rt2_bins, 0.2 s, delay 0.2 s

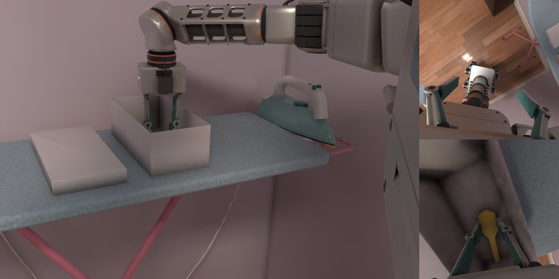R 551 -659 906, 0 0 -100, -84 -55 0, 37. L 340 -48 1271, 0 0 -100, 0 -100 0, 144. Camera 174 248 1281, 26 -90 -35, -96 -29 4

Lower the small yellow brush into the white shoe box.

0 128 128 128 128 128 128 159 128 128 128 128 128 128 0
